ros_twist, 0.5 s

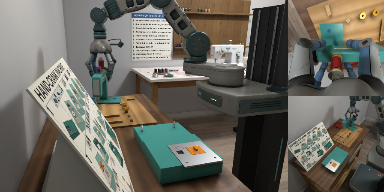R 567 -272 157, 0 0 -100, 87 50 0, 84, tips 0 -51 157, 51 0 157, 0 51 158, -51 0 158. Base. Camera 657 812 324, -26 -93 -26, -96 27 0

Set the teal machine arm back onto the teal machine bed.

twist: {linear: {x: 0.000, y: 0.000, z: 0.000}, angular: {x: 0.00, y: 0.00, z: 0.00}}
gripper: {position: 0.069}
thumb: {thumb_x: 0.000, thumb_y: 0.018, thumb_z: 0.000}
index: {index_x: -0.017, index_y: 0.000, index_z: -0.001}
middle: {middle_x: 0.000, middle_y: -0.019, middle_z: -0.001}
ring: {ring_x: 0.017, ring_y: 0.000, ring_z: -0.001}
cmd_vel: {linear: {x: 0.000, y: 0.000}, angular: {z: 0.000}}
